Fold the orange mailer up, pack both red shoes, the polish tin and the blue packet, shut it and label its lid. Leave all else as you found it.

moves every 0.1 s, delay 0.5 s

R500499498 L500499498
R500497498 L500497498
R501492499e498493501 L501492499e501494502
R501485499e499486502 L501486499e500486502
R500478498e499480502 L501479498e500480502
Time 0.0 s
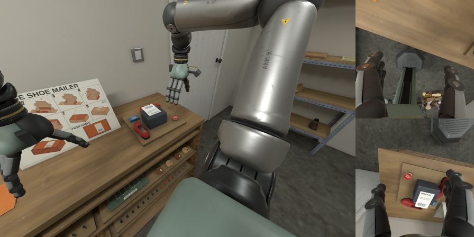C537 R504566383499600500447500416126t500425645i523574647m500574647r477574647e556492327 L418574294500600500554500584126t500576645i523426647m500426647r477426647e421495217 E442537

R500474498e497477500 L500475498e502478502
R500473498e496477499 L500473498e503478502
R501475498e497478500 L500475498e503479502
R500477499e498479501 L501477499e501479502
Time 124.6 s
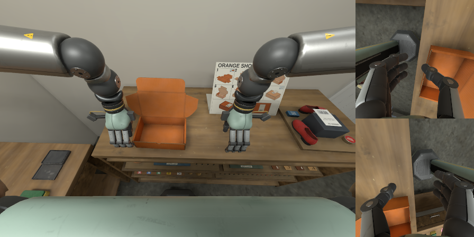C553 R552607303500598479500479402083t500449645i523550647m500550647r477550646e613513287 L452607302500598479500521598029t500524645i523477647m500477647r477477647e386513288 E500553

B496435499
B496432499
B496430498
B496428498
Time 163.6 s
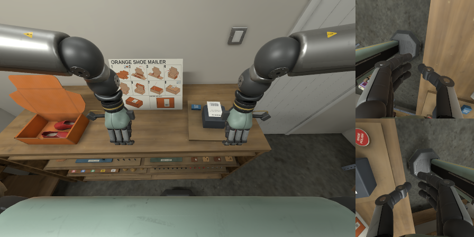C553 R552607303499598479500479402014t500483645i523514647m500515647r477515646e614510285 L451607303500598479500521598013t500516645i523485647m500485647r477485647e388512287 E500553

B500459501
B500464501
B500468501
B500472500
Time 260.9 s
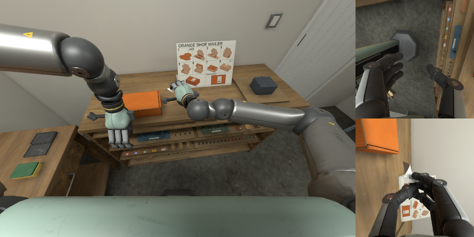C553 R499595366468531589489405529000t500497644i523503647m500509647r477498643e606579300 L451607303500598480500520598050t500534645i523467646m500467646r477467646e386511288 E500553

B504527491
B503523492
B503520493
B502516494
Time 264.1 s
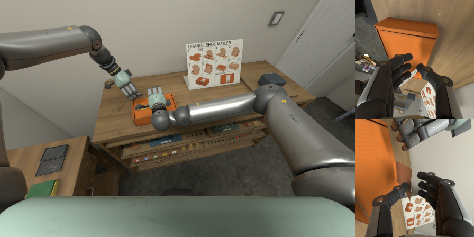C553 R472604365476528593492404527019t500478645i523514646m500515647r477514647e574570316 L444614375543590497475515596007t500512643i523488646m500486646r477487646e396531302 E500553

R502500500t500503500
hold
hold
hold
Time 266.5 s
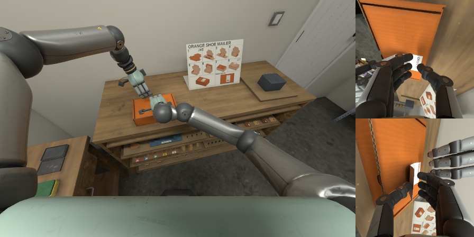C553 R473621364476557578473419551012t500484645i523514646m500514646r477514647e571609298 L457617380533594495474514596010t500514645i523487647m500487646r477487646e411531311 E500553

R500498498 L500499498
Rt500501501
hold
hold
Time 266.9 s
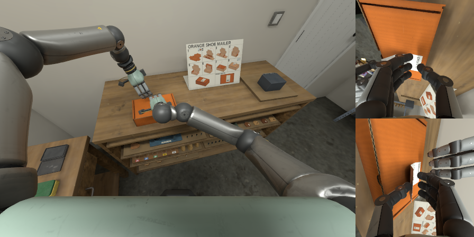C553 R473621364476557578473418551013t500484644i523514646m500514646r477514647e571608298 L457617380533594495474514596010t500514645i523487647m500487646r477487646e411531311 E500553

hold
L514503501496501504500
L526507504493502508500
L531514505492503510500
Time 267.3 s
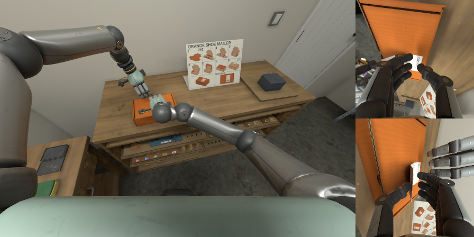C553 R473621364476557578473418551013t500484645i523514646m500514646r477514647e570608298 L456617380533594495474514596010t500514645i523487647m500487646r477487646e411531310 E500553

L525518503493502509500
L515516500495501506500
R500499499 L505511498
L499510497
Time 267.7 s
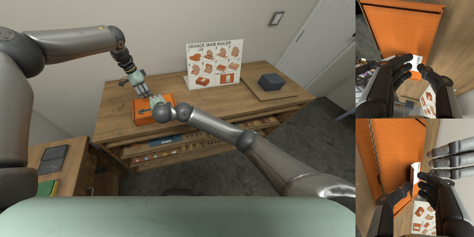C553 R473620364476557578473418551012t500484645i523514646m500514646r477514647e571608298 L460618381530595491475517595010t500514645i523487647m500487646r477487646e424532315 E500553

L498511497
hold
Rt500500499 Lt500504502
L500508496t500506503
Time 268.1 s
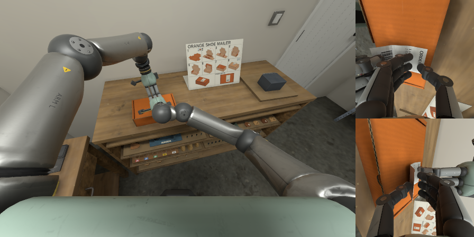C553 R472621364476557578474418551012t500485645i523514646m500514646r477514647e570608298 L467625382519596482475523594010t500514645i523487647m500487646r477487646e442539318 E500553

Re499508494 Lt500507504
Re498512490 Lt500508504
Lt500509505
Re498507493 Lt500510505
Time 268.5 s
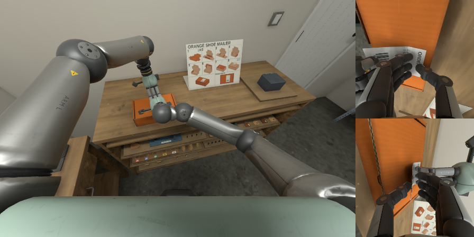C553 R473621364476557578473418551012t500484645i523514646m500514646r477514647e570608299 L468627383519597483475522594006t500511643i523487647m500487646r477487646e442540319 E500553

R499499499 Lt500511505
Re495509492 Lt500512505
R499498499500499500500 Lt500513505
R499499497496500499500t500500501 Lt500514506
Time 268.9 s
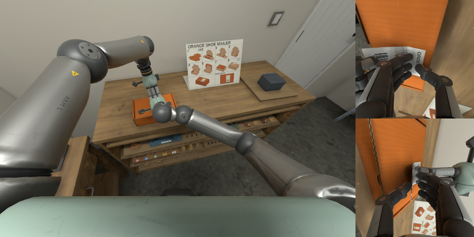C553 R473621365476557578473419551012t500484644i523514646m500514646r477514647e570611296 L468626383519597483475522594005t500510642i523487647m500487646r477487646e443540319 E500553

R501498497493500498500 Lt500515506
R502499495490500497500t500501500 Lt500516506
R502498494489500497500t500502499 Lt500517506
R503497494488500497500t500503499 Lt500518506
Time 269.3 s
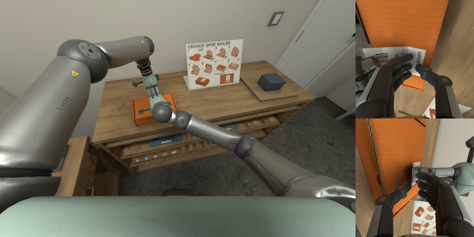C553 R473621365476557578473419552013t500484644i523514646m500514646r477514647e568615292 L467626383519597483475522594006t500510643i523487647m500487646r477487646e443540319 E500553

R505497493487500496500 Lt500519506
R508497494488501496500t500503498 Lt500520506
R512496496489501497500 Lt500518506
R518496499491500497500
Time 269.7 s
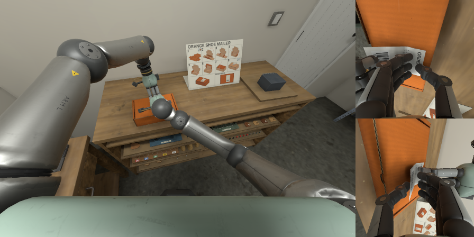C553 R473621364477565572471425559014t500482646i523514646m500514646r477514647e560621287 L468626383519597483475522594006t500510643i523487647m500487646r477487646e443540319 E500553

R520496501494500498500 Lt500518505
R513499503t500499500 Lt500518505
Rt500498501
hold
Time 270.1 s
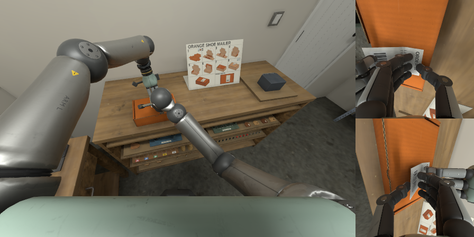C553 R476621362481579558468439572012t500485645i523514646m500514646r477514647e544624280 L468626383519597482475522594008t500512644i523487646m500487646r477487646e443539319 E500553

hold
hold
hold
R500500501
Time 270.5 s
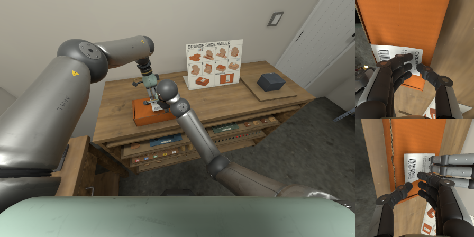C553 R482620362482584552466445577011t500486644i523514646m500514646r477514647e541624279 L468626383519597483475522594008t500513644i523487647m500487646r477487646e443540319 E500553

R499500502
R499500501
Lt500519505
hold
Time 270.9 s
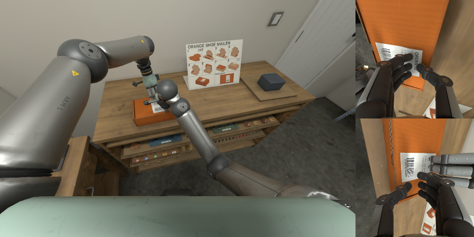C553 R482620363482584552466445577012t500484645i523514646m500514646r477514647e542624279 L468626383519597483475522594008t500513644i523487647m500487646r477487646e443540319 E500553

hold
R522491511 L499502497
R543482521 L499497495500500500500
R546477524 L500496489504499502500e469484496
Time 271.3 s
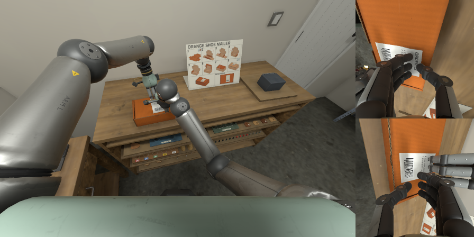C553 R481620363482584552466445577012t500484645i523514646m500514646r477514647e542624279 L468626383519597483475522594008t500513644i523487647m500487646r477487646e443540319 E500553

R539474522 L504495480509499503500t500509502
R534471521 L506496475511500505500t500504501
R535470522 L507498475511501507500t500495499
R525480515 L507504482508501507500t500489497
R512492505 L505509491505500505500t500488497
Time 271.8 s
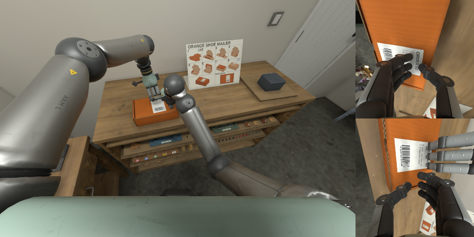C553 R493615368482584552466446577012t500484645i523514646m500514646r477514647e540623280 L468625381518597484474521594016t500521647i523487647m500487646r477487646e437535318 E500553

L502510497
R500500499 L500508499t500494498
L500508497t500496499
L500507496499501500500t500496499
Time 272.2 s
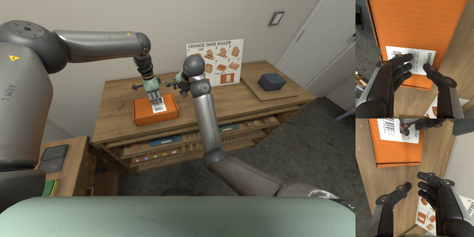C553 R508603378482584552466445577012t500484645i523514646m500514646r477514647e538617286 L471624372510599499474504596021t500526648i523487647m500487646r477487646e423529314 E500553

L500501497t500498499
L500495496t500496499i500501500m500502500r500501500
L503492486t500494498i500502499m500503499r500503499
L507493473t500500501i500499500m500499500r500500501
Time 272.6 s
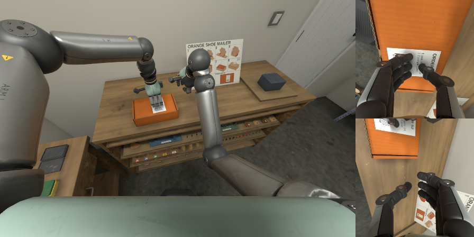C553 R509603379482584552466445577012t500484645i523514646m500514646r477514647e538617287 L471626372507600503473499596012t500517645i523487646m500487646r477487646e422530314 E500553

L507500475m500499500r500499500
L503507487t500502501i500498501
L502510496
L501510499
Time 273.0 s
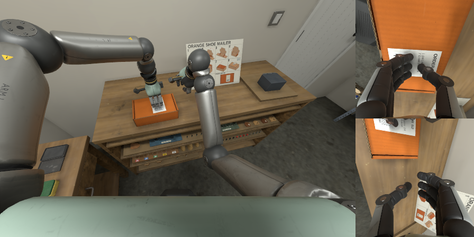C553 R509603378482584552466446577012t500484645i523514646m500514646r477514647e538617286 L471625370506600502474500596009t500514644i523488646m500488646r477487646e421529313 E500553

L501508499t500501500
hold
hold
Lt500501501
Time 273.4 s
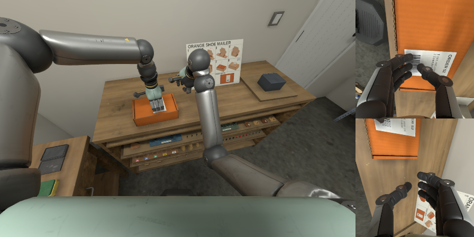C553 R509603378482584552466445577012t500484645i523514646m500514646r477514647e538617287 L473627363507600502474500597009t500514645i523487646m500487646r477487646e418530313 E500553

Lt500502501
hold
R501499500 Li500500501
Lt500502502i500500502
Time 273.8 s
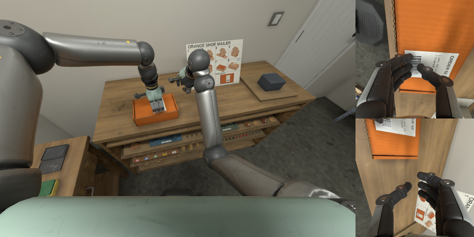C553 R509603379482584552466445577012t500484645i523514646m500514646r477514647e538617287 L473627363506600502474500596009t500514644i523487646m500487646r477487646e418530314 E500553

hold
R501500500 Li500499502
Lt500503502
Rt500497500i500503500m500503500r500503500 L501504499t500506501i500496501m500497500r500497500
Rt500494500i500506500m500506500r500507500 L501494499t500511501i500491501m500493500r500494500
Rt500490500i500509500m500509500r500510500 L493484496501500497500t500516501i500485501m500490500r500490500
Rt500489500i500511500m500511500r500511500 L475475488502500493500t500514500i500486500m500488500r500489500
Rt500488500i500512500m500512500r500512500 L458473479503500490500t500511499i500489499m500488500r500488500
Rt500489500i500511500m500511500r500511500 L452474476503500489500t500509499i500491499m500488500r500488500
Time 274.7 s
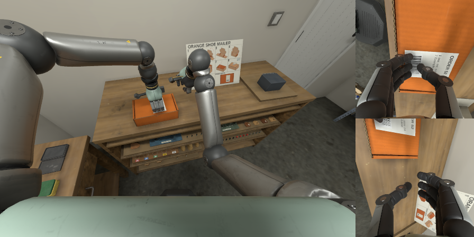C553 R510603379482584552466445577012t500484645i523514646m500514646r477514647e538617287 L473627363506600502474500596009t500514645i523487646m500487646r477487646e418530314 E500553

Ri500507500m500507500r500507500 L453475477503500489500r500492500e440499457
L453475478502500489500t500503500e444502452
L455476479502500489500i500499500e451508451
L456477479502500489500e458513451
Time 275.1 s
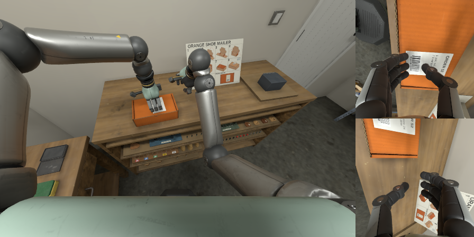C553 R509603378482584552466445577031t500475645i523524646m500524647r477524647e538617286 L466620359512599504474500596033t500528646i523474647m500477646r477477646e401526304 E500553

L462480481502500490500e468512457
L480489489e485506478
L496496496e498502497
Le502500504
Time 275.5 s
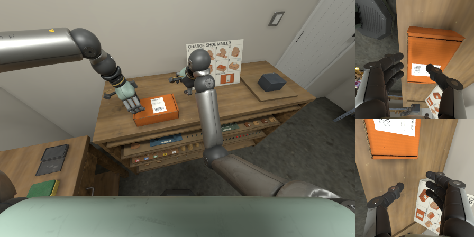C553 R510603379482584552466445577048t500467645i523532646m500532647r477532647e539617287 L448610351527596508473499596049t500534645i523467646m500467646r477468646e382527289 E500553

hold
hold
hold
R500498496 L499499499
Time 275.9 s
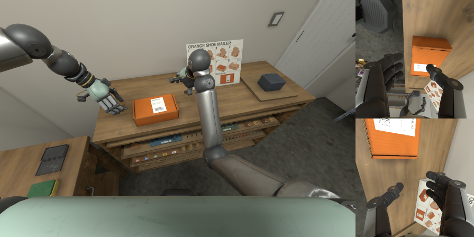C553 R510603379482584552466445577049t500466645i523533646m500533647r477533647e539617287 L433602345540591511473500596050t500534645i523467646m500467646r477467646e368532272 E500553

R500499496
hold
hold
R501499499
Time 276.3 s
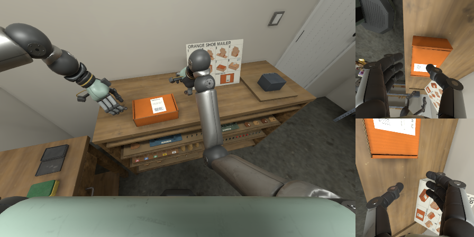C553 R510603379482584552466445577049t500466645i523533646m500533647r477533647e539617286 L433603344539591511473500596050t500534645i523467646m500467646r477467646e368532272 E500553

hold
hold
hold
hold
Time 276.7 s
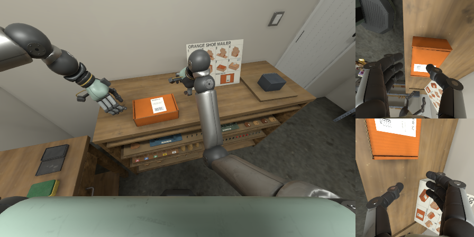C553 R510603378482584552466445577049t500466645i523533646m500533647r477533647e539618286 L433603345539591511473500596050t500534645i523467646m500467646r477467646e368532272 E500553

hold
hold
hold
hold
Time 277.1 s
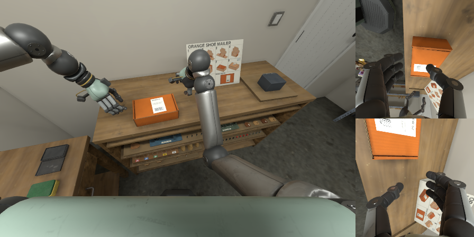C553 R509603378482584552466445577049t500466645i523533646m500533647r477533647e539617286 L433603345539591511473500596050t500534645i523467646m500467646r477467646e368532272 E500553

hold
hold
hold
hold
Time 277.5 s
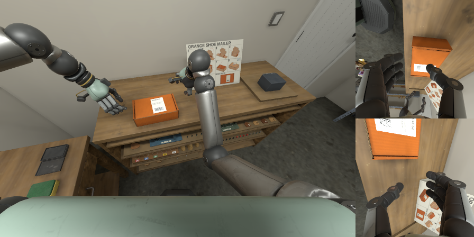C553 R509603378482584552466445577049t500466645i523533646m500533647r477533647e539617286 L433603345539591511473500596050t500534645i523467646m500467646r477467646e368532272 E500553

done
